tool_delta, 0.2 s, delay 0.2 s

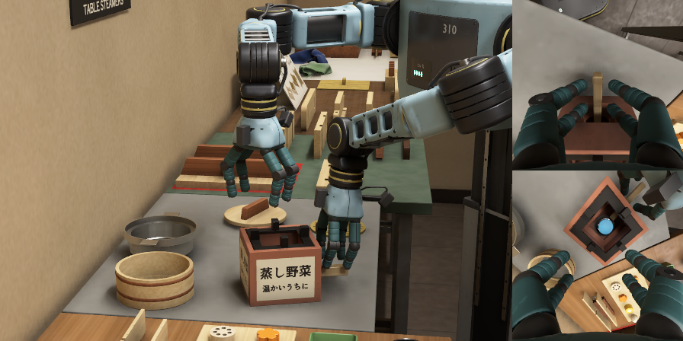R 3 431 1385, 0 100 0, 81 0 -59, 70, tips 18 -43 131, 19 43 131, -19 43 131, -19 -43 131. L 136 564 1420, -12 99 -2, 16 0 -99, 26, tips 19 21 131, 19 -21 131, -19 -21 131, -19 21 131. Base. Camera 1471, 0 27 96, 100 1 0

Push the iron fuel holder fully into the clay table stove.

R500500500500500500501t500499500i500501500m500500500 L502500518500500500487t500493500i500508500m500510500r500492500 B500500500
